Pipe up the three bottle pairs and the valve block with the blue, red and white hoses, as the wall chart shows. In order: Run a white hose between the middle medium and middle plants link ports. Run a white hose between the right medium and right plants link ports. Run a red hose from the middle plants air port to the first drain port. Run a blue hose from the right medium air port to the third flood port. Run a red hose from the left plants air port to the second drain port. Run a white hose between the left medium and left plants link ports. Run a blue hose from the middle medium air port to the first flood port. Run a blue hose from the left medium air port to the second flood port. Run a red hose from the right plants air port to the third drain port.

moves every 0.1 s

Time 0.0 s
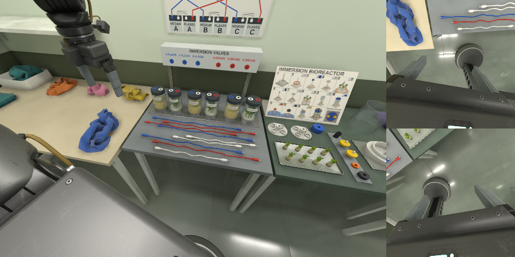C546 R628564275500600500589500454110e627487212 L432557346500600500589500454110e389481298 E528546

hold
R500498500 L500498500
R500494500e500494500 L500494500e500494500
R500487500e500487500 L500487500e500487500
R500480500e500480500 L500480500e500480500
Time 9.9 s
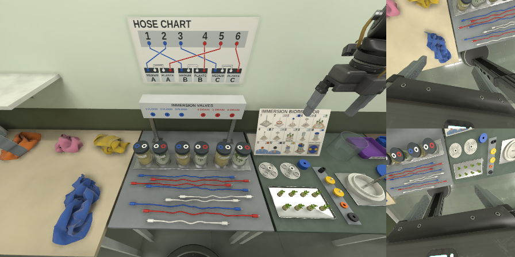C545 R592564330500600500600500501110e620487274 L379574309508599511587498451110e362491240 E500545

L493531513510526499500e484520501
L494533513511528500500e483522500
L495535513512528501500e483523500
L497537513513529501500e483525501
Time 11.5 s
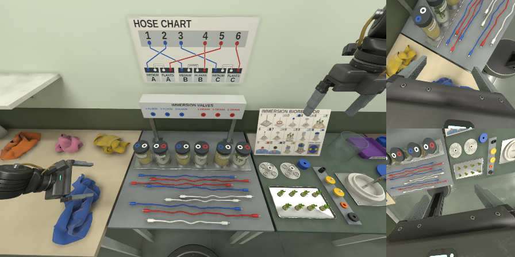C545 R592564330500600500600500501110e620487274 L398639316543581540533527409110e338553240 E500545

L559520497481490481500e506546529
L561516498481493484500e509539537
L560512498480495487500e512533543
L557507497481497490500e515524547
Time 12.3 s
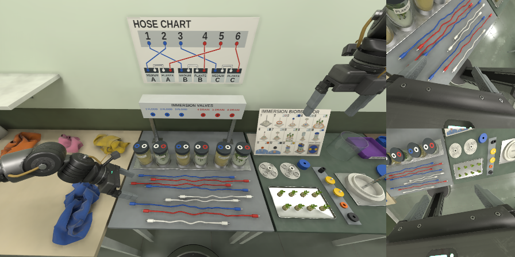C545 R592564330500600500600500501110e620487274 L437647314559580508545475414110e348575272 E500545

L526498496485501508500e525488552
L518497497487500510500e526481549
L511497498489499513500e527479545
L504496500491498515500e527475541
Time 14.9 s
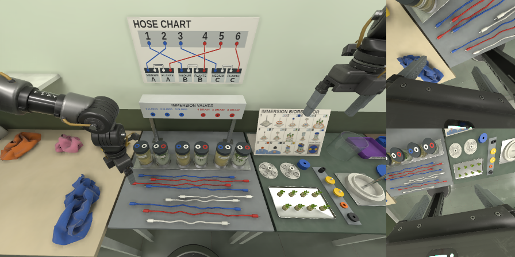C545 R592564330500600500600500501110e620487274 L428636323491600496571504429110e385534314 E500545

R501500501501498503500
R501500502502497504500
R502500502503496505500
R501500502504495506500
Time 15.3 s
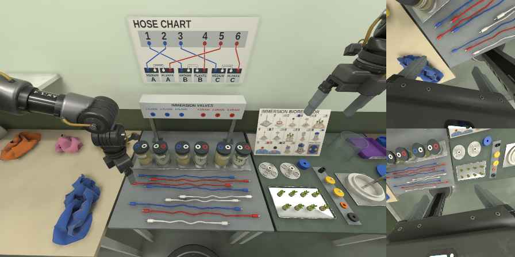C545 R593564331494600503600506505110e623489272 L428636323491600496571504429110e385534314 E500545

R501500503505493507500e513507488
R501499504506492508500
R501499504507492509500
R501499504508491510500e520514484
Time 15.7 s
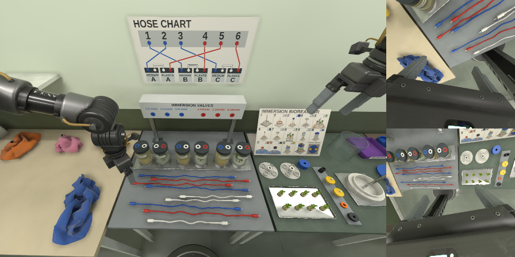C545 R593564333483598510597516516110e629493268 L428636323491600496571504429110e385533314 E500545

R501498505509490511500e521516483
R500497506511489512500e522518482
R499496507513488512500e524523481
R498496507515487513500e525526480
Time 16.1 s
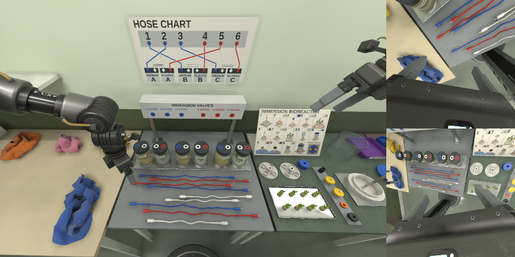C545 R593563335466592520590526534110e638500261 L428636323491600496571504429110e385533314 E500545

R498494508517487513500e525530480
R497492508519486514500e525533479
R497490508521486514500e523537480
R496487508523486514500e523541480
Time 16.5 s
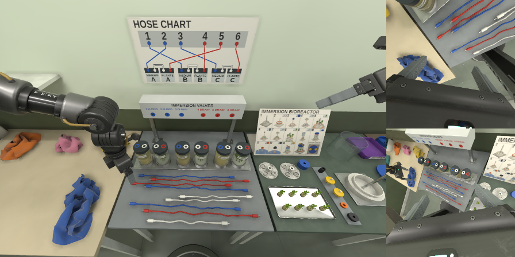C545 R592560338445577533576530557110e647512253 L428636323491600496571504429110e385534314 E500545

R495485508525486514500e521545482
R495483508527487514500e520549483
R495481508529487515500e517552486
R495477507532488515500e515556487
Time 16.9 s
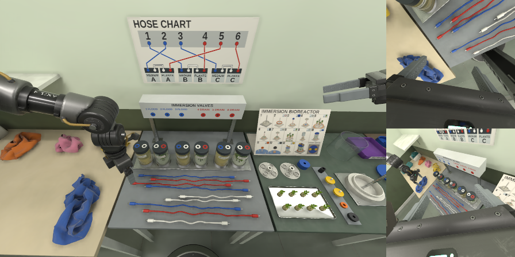C545 R590553341425549545559518579110e655530247 L428636323491600496571504429110e385534314 E500545

R495475506535490515500e511561490
R495472504537492515500
R497469502538494515500
R499466500539496516500e498568502
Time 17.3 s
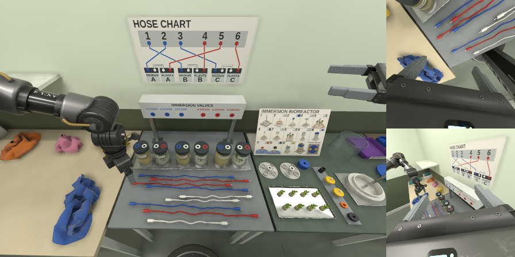C545 R588543343415515551550492586110e658553244 L428636323491600496571504429110e384533314 E500545

R500465498541498516500
R501464496543501518500
R504464493542504518500
R507464490542507520500
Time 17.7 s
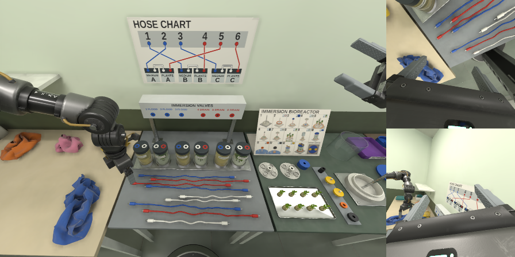C545 R589528341419462545558456568110e654579247 L428636323491600496571504429110e384534314 E500545

R509465487542509521500
R512468485540512523500e464562531
R514470483538514525500e459557534
R516474482536516527500e454552538
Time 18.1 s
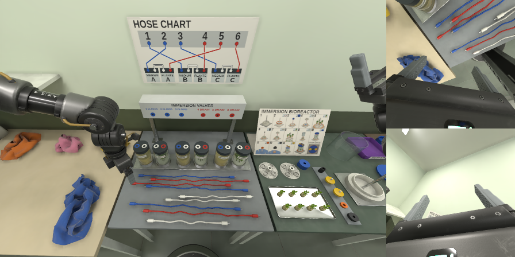C545 R594516335443421525582451530110e641603258 L428636323491600496571504429110e385534314 E500545

R517478481534518530500e446548543
R518483481531520532500e441541545
R518489481527520534500e436534547
R518494482523519536500e432527547
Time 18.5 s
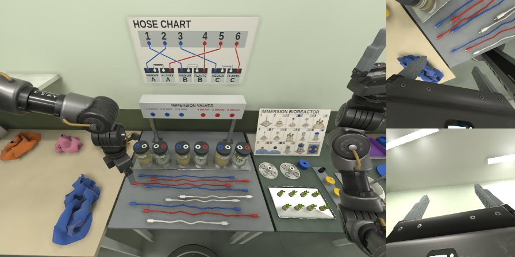C545 R602510328486401498599486492110e619619275 L428636323491600496571504429110e385533314 E500545

R522498481520515539500e427519548
R532502476520505540500e424509548
R547510468525490539500e425500547
R557521462533478533500
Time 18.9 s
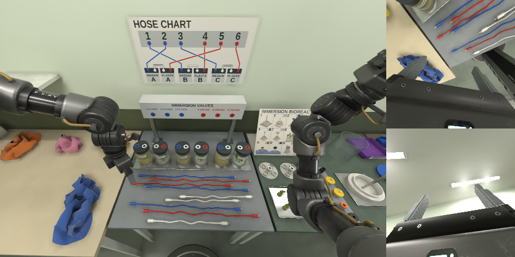C545 R616512318537411471592539495110e591623293 L428636323491600496571504429110e385534314 E500545

R558533462539474525500
R551544467542475519500
R542553472543478516500
R531559479543482514500
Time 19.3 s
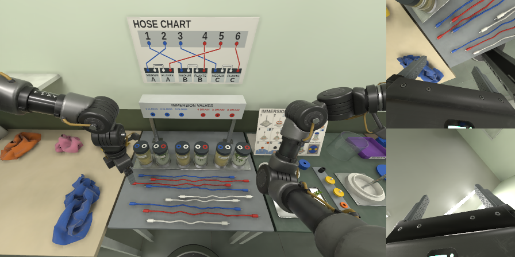C545 R634529306569448450573550547110e567617306 L428636323491600496571504429110e385534314 E500545

R521562483544487512500
R513561487543492509500
R509558487544496507500
R509554487544500504500e468459521
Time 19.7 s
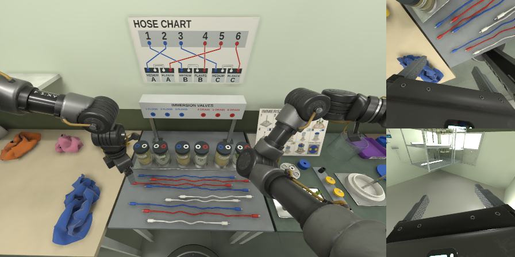C545 R639549301578483440562527574110e550606313 L428636323491600496571504429110e385534314 E500545

R509550486544504502500e474454522
R508547488542507501500e480451521
R504546491542510500500e484447520
R499545496541512500500e486446517
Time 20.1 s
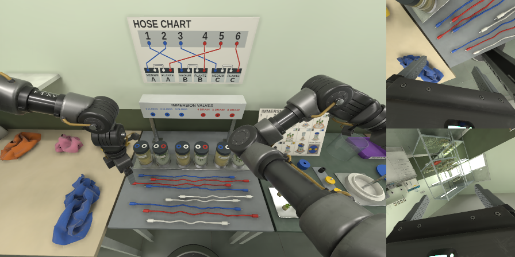C545 R641570297572525435569480569110e541588321 L428636323491600496571504429110e385534314 E500545

R492545501539514500500e487446514
R486544506536516500500e488447511
R482543510533516502500e489447508
R481542513528514505500e494453506
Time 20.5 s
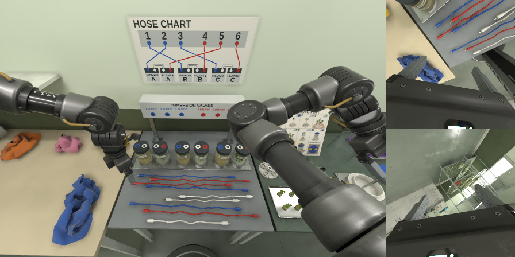C545 R636587299559555441581455539110e536568325 L428636323491600496571504429110e385534314 E500545

R485541515521509509500e500459504
R492541514514502513500e507465504
R498541514509495516500e512469505
R500541514506490518500e517474504
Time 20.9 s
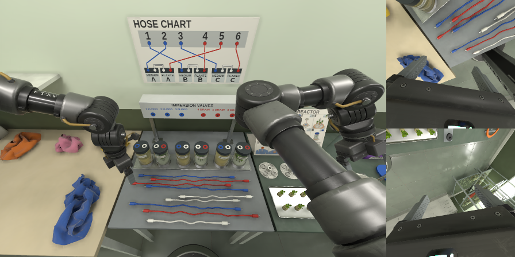C545 R633603305546574451588464530110e538554327 L428636323491600496571504429110e385533314 E500545

R498540515505488519500e520477504
R496537516505487518500e519478504
R492535518506487516500e517480502
R489533520506487515500e516479501
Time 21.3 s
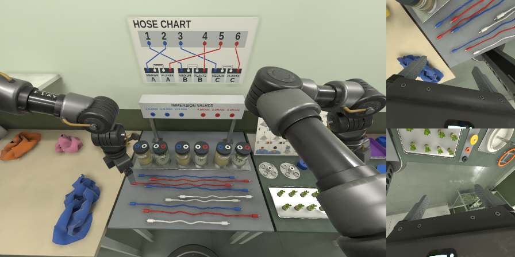C545 R631618311535586463588483544110e545546329 L428636323491600496571504429110e385534314 E500545

R486530521507488514500e516479500
R485526521507488513500e513481500
R484522521508489511500e513484499
R483520521508490510500e511485499
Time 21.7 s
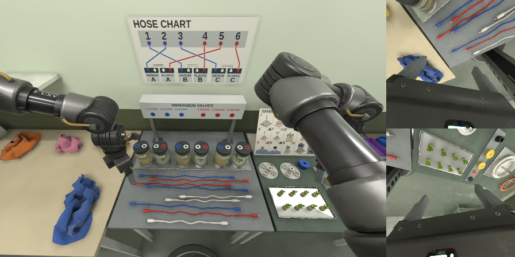C545 R625627320524594476583493556110e550539329 L428636323491600496571504429110e385533314 E500545

R483517521508491509500e510487499
R483515520507491509500e510487499
R484512519506492508500e509489499
R485510517506493507500e510488498
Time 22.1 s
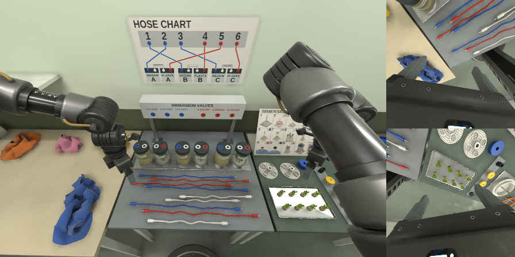C545 R619633327516598487576496564110e554534328 L428636323491600496571504429110e385534314 E500545

R486508516506494506500e508489498
R487506514505495505500e505493499
R489504511504496504500e504494499
R491503509503496503500e503495499
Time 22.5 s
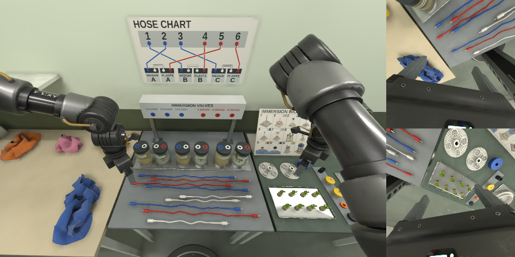C545 R614635332510599494572497569110e556531328 L428636323491600496571504429110e385533314 E500545

R494502507503497502500e503496499
R496501505e500499500
Re501499500
hold
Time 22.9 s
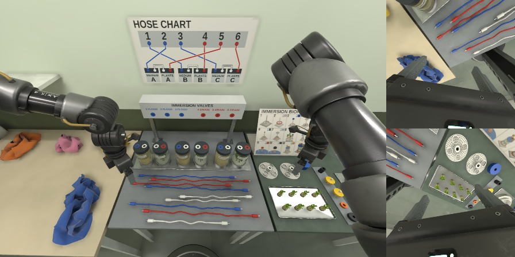C545 R612636334509600496571497571110e557530328 L428636323491600496571504429110e385534314 E500545

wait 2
R501500499
R502501497499500499500
R506501495497499498500
R509502491495499497500
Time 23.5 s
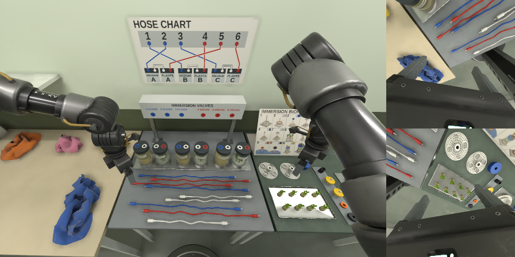C545 R613636333510599495571497571110e557531328 L428636323491600496571504429110e385534314 E500545

R513502488494499496500
R517502484492499495500
R520501482489498494500e497517503
R523500478487498493500e495523504
